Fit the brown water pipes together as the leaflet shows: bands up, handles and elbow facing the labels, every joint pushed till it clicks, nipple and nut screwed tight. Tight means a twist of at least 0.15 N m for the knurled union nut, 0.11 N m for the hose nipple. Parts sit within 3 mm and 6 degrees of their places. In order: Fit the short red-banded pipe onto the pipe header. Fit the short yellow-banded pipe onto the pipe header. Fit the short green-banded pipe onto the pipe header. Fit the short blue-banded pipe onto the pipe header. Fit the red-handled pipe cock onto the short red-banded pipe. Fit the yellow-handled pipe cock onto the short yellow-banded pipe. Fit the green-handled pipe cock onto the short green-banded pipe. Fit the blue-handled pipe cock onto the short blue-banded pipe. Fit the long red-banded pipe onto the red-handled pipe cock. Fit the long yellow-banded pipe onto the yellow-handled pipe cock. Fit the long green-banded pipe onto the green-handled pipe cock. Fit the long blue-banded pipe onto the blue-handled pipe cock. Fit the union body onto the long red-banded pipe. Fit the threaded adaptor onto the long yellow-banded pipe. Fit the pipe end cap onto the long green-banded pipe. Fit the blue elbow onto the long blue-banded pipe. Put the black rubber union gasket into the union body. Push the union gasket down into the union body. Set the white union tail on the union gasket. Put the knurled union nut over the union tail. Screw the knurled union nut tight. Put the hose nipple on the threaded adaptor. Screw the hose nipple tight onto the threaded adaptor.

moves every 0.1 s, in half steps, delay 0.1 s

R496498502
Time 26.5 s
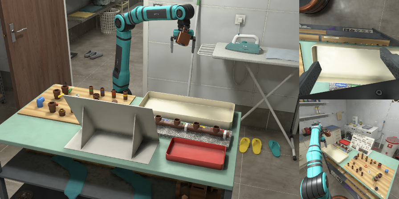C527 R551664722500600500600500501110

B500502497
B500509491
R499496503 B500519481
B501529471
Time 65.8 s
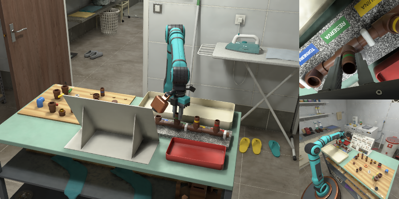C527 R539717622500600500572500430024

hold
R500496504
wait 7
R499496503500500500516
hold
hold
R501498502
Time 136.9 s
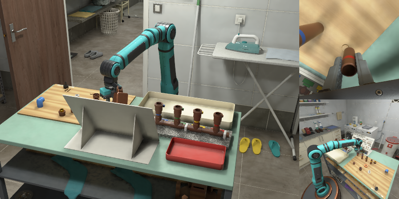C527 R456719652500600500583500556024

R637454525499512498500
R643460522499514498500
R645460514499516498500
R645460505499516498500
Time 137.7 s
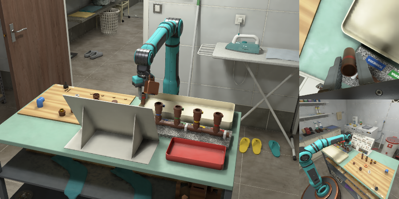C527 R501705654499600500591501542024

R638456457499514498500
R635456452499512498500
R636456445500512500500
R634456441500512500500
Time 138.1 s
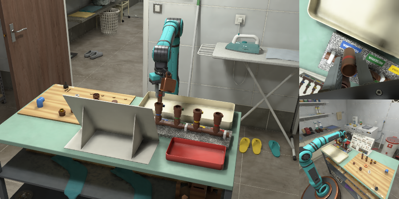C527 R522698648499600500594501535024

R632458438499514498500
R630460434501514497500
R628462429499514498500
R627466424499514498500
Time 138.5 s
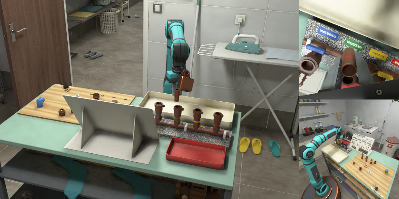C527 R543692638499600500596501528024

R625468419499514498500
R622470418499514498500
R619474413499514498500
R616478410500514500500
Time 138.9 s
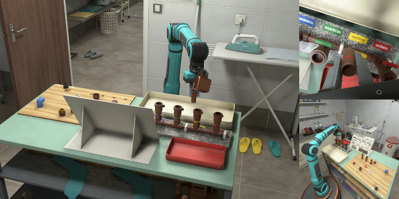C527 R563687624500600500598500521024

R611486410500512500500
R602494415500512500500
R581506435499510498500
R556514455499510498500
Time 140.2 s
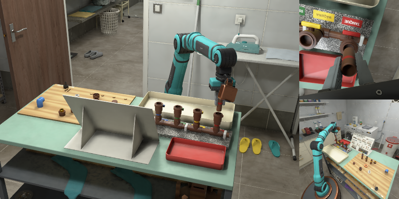C527 R586689605500600500599500510024

R500532504
R500530504
R500530504
R499530503
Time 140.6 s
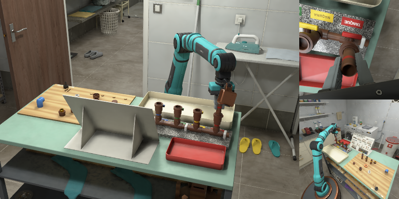C527 R586695606500600500599500510024

R499526503
R499518503
R501516502
R501506502
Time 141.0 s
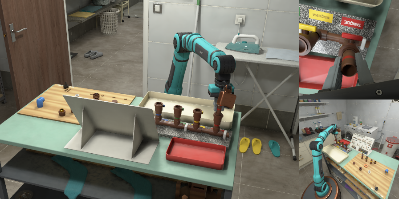C527 R586696606500600500599500510024

R501496502
R501492502
hold
hold
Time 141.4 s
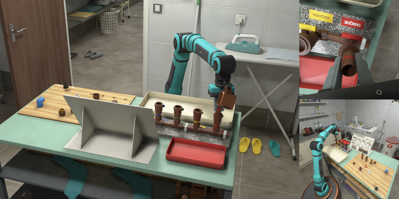C527 R586696606500600500599500510024

hold
R500496504500500500500
hold
hold
hold
R499496503500500500500
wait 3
R502496504500500500516
hold
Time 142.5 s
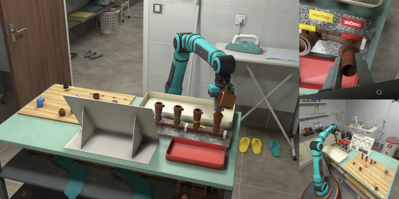C527 R586696606500600500599500510024

hold
R499498503
hold
R499486503
R499464503
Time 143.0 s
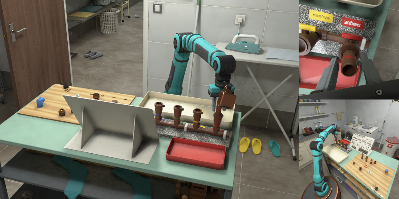C527 R586696606500600500599500510040

R497434504
R491404505
R468392512
R436398524
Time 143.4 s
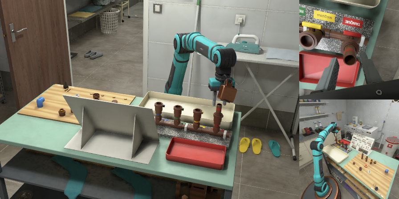C527 R585684606500600500599500510040

R400426537
R377458546
R365490548
R363510549
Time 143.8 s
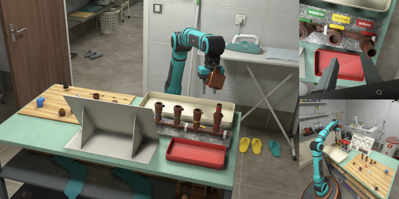C527 R567675612500600500599500510040

R361520550
R361522550498500501503
R361522550
R361524550
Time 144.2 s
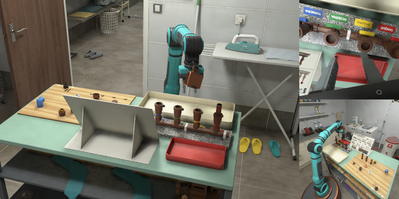C527 R545679619501600500599499510043

R360522548
R360522548
R359520549
R360522551
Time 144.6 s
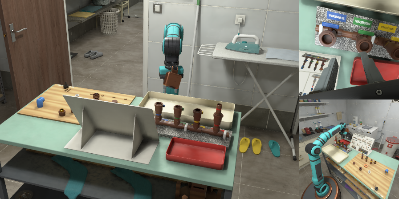C527 R523683626501600500600499510043

R360520551
R361520550
R360518548
R359520549
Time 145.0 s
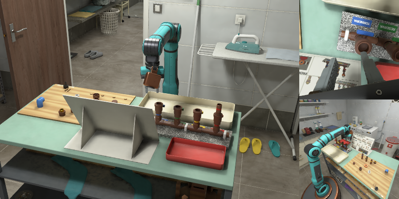C527 R500687633501600500599499510043

R359518549
R359520549
R360518548
R360520548
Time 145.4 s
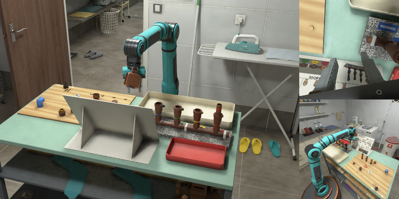C527 R478690641501600499600499510043

R359520549
R359522549
R359522549
R360522548
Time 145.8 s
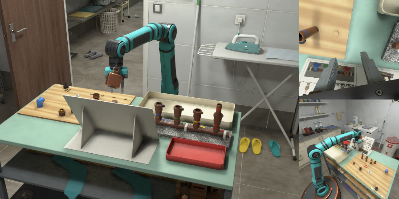C527 R456694648501600500599499510043

R361522550
R360524548
R360526548
R360526548
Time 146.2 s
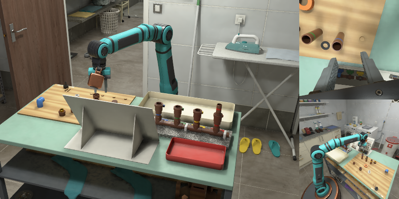C527 R433698655501600499600499510043

R360526548
R360528548
R367532547
R374538543
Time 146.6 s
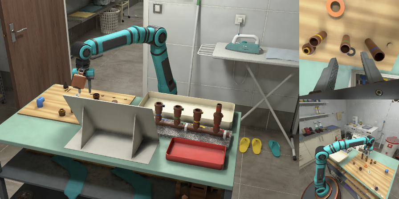C527 R411703662501600499599499510043

R400540537
R428540526
R461530516
R483518507
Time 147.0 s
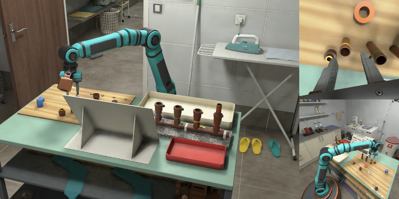C527 R397709667501600500600499510043

hold
hold
hold
hold
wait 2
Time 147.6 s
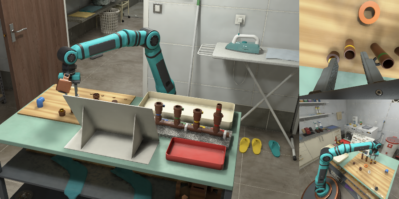C527 R396711667500600500599500510043

R504496500
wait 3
R500500500
R501512502
R501528502
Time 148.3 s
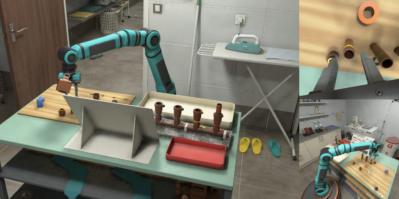C527 R396711667500600500599500510043

R501548502
R503558501
R503558501
R503548501
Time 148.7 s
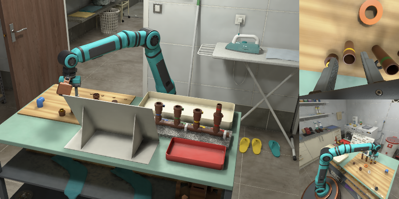C527 R396718667500600500599500510043

R501530502
hold
R501504502
R503498501500500500460
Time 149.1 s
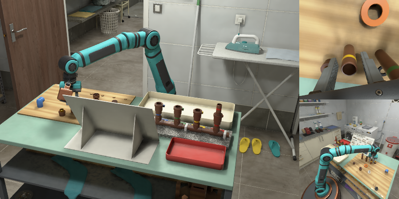C527 R396723667500600500599500510043

R503498501500500500460
R503498501500500500472
hold
R501494502
R503478501
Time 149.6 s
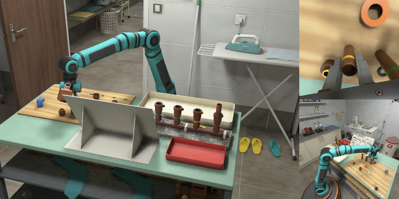C527 R397724667500600500599500510024

R507458505
R532434517
R560422532
R596422538
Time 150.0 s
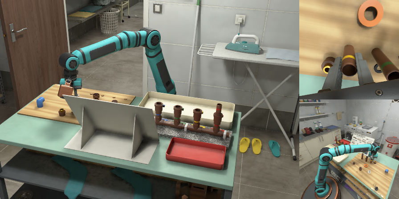C527 R400716669500600500599500510024

R620432535
R636442515
R644450495
R645454476
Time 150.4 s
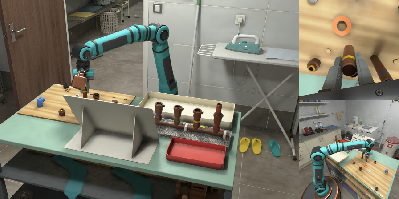C527 R420706673500600500599500510024

R646456464
R645458458
R645458454
R643458450
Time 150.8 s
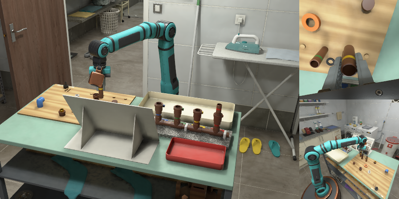C527 R443699666499600500599501510024

R642460448
R641460446
R640460445
R641462442
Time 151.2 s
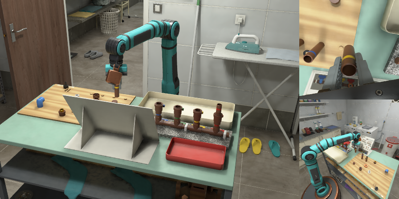C527 R465693658499600500599501510024

R641462442
R641462442
R641464442
R640466440
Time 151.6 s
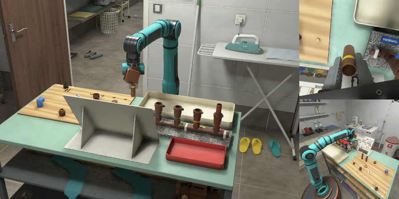C527 R487688649499600500599501510024

R640468440
R641468437
R642472439
R641474437
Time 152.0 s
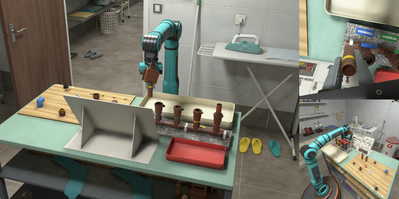C527 R510683639499600500599501510024

R641478437
R640480436
R642486435
R641490433
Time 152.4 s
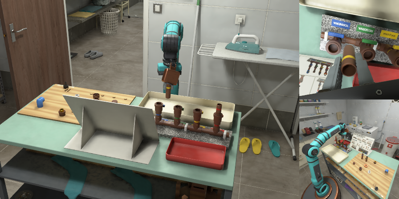C527 R532680629499600500599501510024

R640494431
R635502434
R626510439
R599518453
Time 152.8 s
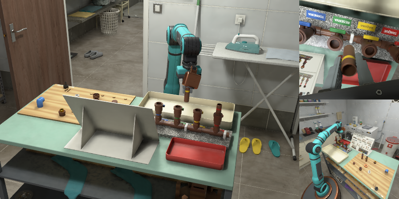C527 R553680618499600500599501510024

R569524468
R537518485
R515510494
hold
